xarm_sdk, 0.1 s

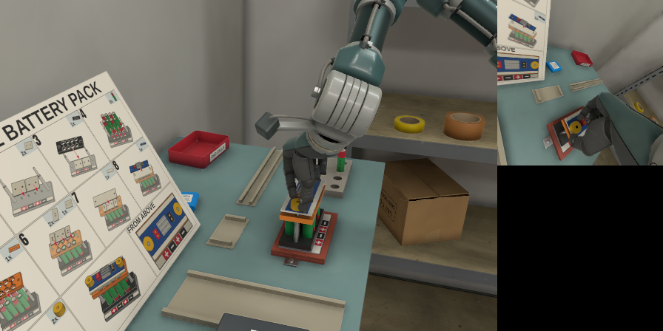R 450 -40 109, 0 -1 -100, 59 -81 1, 16, tips 16 25 124, 15 69 126, 6 43 74, -10 40 66, -21 39 60. Base. Camera 289 666 517, 30 -85 -44, -94 -33 0
arm.set_servo_cartesian([450.4, -39.5, 108.6, 179.5, 0.2, 36.1])
arm.set_gripper_position(144)
arm.move_thumb(15.6, 24.7, 124.4)
arm.move_index(15.5, 68.6, 125.7)
arm.move_middle(6.0, 43.4, 73.9)
arm.move_ring(-10.0, 40.3, 66.1)
arm.move_little(-21.0, 39.0, 59.8)
base.move(0.0, 0.0, 0.0)

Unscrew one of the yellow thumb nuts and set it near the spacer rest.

arm.set_servo_cartesian([450.6, -40.2, 105.1, 179.5, 0.2, 36.0])
arm.set_gripper_position(89)
arm.move_thumb(15.6, 28.7, 124.4)
arm.move_index(15.5, 62.6, 125.7)
arm.move_middle(6.0, 43.5, 74.0)
arm.move_little(-20.7, 39.0, 59.9)
base.move(0.0, -0.1, 0.0)
